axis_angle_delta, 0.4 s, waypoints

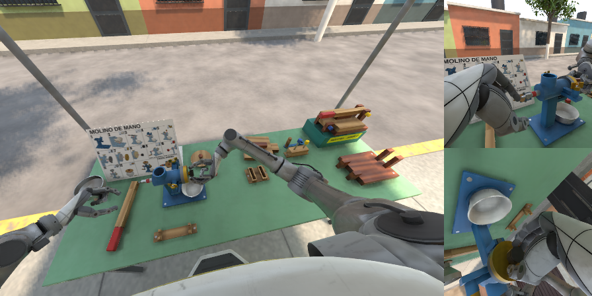R 511 46 170, -3 100 -4, -76 -5 -64, 34, tips 15 26 133, 26 76 135, 7 76 135, -11 46 61. L 422 334 211, 17 -67 -72, -93 13 -34, 20, tips 14 -25 134, 17 -76 135, 7 -47 80, -10 -43 71. Base. Head -12 49. Camera 130 -14 759, 64 -13 -75, -20 -98 0

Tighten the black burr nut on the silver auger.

right position: 0.0 -0.1 -0.1; rotation: 0.38 -0.90 -0.20 9.8; gripper: 3.9; thumb: 0.0 -0.3 0.1; index: 0.0 0.2 0.0; middle: 0.0 0.1 0.0; ring: 0.0 -0.2 0.9
left position: 0.0 0.0 0.0; rotation: 0.93 -0.36 0.11 0.1; gripper: 2.0; thumb: 0.0 0.0 0.0; index: 0.0 0.0 0.0; middle: 0.0 0.0 0.0; ring: 0.0 0.0 0.0
base: 0.0 0.0 0.0
head: 0.1 0.1
